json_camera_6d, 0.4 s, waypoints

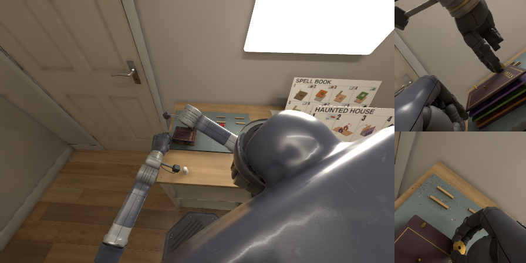R -30 -19 722, -1 62 79, 13 -78 61, 10, tips 15 36 122, 23 58 124, 6 62 125, -10 44 55, -22 42 50. L -142 43 698, 10 -6 99, -11 99 7, 0, tips 21 -44 80, 18 -48 124, 6 -43 74, -10 -40 66, -22 -39 60. Base. Head -41 52. Camera 627, 0 -62 -79
{"right": {"position": [-0.030, -0.019, 0.722], "rotation": [-0.992, -0.107, 0.070, 0.127, -0.781, 0.611], "gripper": 0.010, "thumb": [0.015, 0.036, 0.122], "index": [0.023, 0.058, 0.124], "middle": [0.006, 0.062, 0.125], "ring": [-0.010, 0.044, 0.055], "little": [-0.022, 0.042, 0.050]}, "left": {"position": [-0.142, 0.043, 0.698], "rotation": [0.989, 0.116, -0.091, -0.110, 0.991, 0.070], "gripper": 0.000, "thumb": [0.021, -0.044, 0.080], "index": [0.018, -0.048, 0.124], "middle": [0.006, -0.043, 0.074], "ring": [-0.010, -0.040, 0.066], "little": [-0.022, -0.039, 0.060]}, "base": [0.000, 0.000, 0.000], "head": [-0.720, 0.902]}

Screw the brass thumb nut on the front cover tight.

{"right": {"position": [-0.030, -0.018, 0.723], "rotation": [-0.949, -0.249, 0.194, 0.315, -0.744, 0.589], "gripper": 0.000, "thumb": [0.017, 0.051, 0.117], "index": [0.022, 0.052, 0.122], "middle": [0.006, 0.052, 0.121], "ring": [-0.010, 0.044, 0.055], "little": [-0.021, 0.042, 0.050]}, "left": {"position": [-0.142, 0.043, 0.698], "rotation": [0.989, 0.117, -0.091, -0.110, 0.991, 0.070], "gripper": 0.000, "thumb": [0.021, -0.044, 0.080], "index": [0.017, -0.048, 0.124], "middle": [0.006, -0.043, 0.074], "ring": [-0.010, -0.040, 0.066], "little": [-0.022, -0.039, 0.061]}, "base": [0.000, 0.000, 0.000], "head": [-0.719, 0.902]}
